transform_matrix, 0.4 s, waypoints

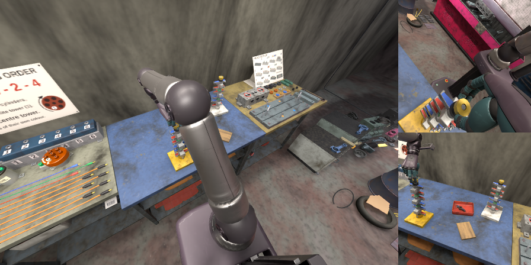R 505 70 1153, 0 0 -100, -86 -50 1, 27, tips 15 25 124, 24 65 126, 7 67 126, -10 42 56, -22 42 51. Base. Head -19 48. Camera 17 128 1638, 63 -22 -75, -33 -94 0
matrix: 0.504 -0.864 -0.003 0.505 -0.864 -0.504 -0.005 0.070 0.003 0.005 -1.000 1.153; gripper: 0.027; thumb: 0.015 0.025 0.124; index: 0.024 0.065 0.126; middle: 0.007 0.067 0.126; ring: -0.010 0.042 0.056; little: -0.022 0.042 0.051
base: 0.000 0.000 0.000
head: -0.340 0.843

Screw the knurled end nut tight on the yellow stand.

matrix: 0.454 -0.891 -0.007 0.505 -0.891 -0.454 0.002 0.071 -0.005 0.006 -1.000 1.153; gripper: 0.044; thumb: 0.015 0.018 0.124; index: 0.025 0.077 0.126; middle: 0.007 0.076 0.126; ring: -0.010 0.041 0.060; little: -0.021 0.040 0.056
head: -0.338 0.843
